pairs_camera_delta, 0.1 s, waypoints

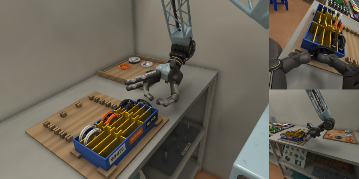R 77 46 752, -49 82 -30, -87 -43 24, 13, tips 0 -19 158, 30 125 157, 0 17 160, -30 125 157. Base. Camera 1339, -5 -87 -49

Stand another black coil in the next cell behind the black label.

position x=-7 y=-11 z=-5 rotation rx=+9.3 ry=-10.4 rz=-3.7 grip=+1 thumb thumb_x=+0 thumb_y=+0 thumb_z=+0 index index_x=+0 index_y=+0 index_z=+0 middle middle_x=+0 middle_y=+0 middle_z=+0 ring ring_x=+0 ring_y=+0 ring_z=+0 | base forward=+0 left=+0 turn_left=+0.0
